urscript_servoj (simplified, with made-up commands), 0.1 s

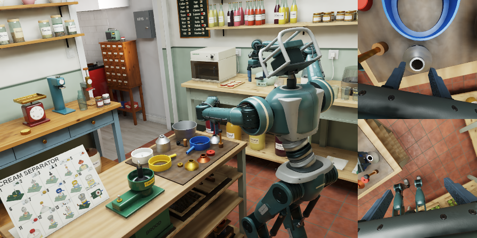R joints 137 33 -118 80 -53 98 -140, 476 -203 397, 0 0 -100, 0 -100 0, 110. L joints 83 15 -91 62 -94 84 -51, 569 83 83, 0 -1 -100, 99 -14 1, 50. Torso joints 385. Base. Camera -955 1119 870, 83 -43 -35, -49 -87 -10
right: servoj([2.3933, 0.5736, -2.0551, 1.4023, -0.9186, 1.7086, -2.4359])
right: rq_move(0)
left: servoj([1.4489, 0.2688, -1.5905, 1.0900, -1.6452, 1.4586, -0.8863])
left: rq_move(139)
set_torso([0.385])
set_base([0.000, 0.000, 0.0000])

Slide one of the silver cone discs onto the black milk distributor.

right: servoj([2.3929, 0.5729, -2.0551, 1.4013, -0.9186, 1.7088, -2.4363])
left: servoj([1.4360, 0.2654, -1.5951, 1.0816, -1.6519, 1.4455, -0.8813])
set_base([0.000, 0.000, 0.0001])
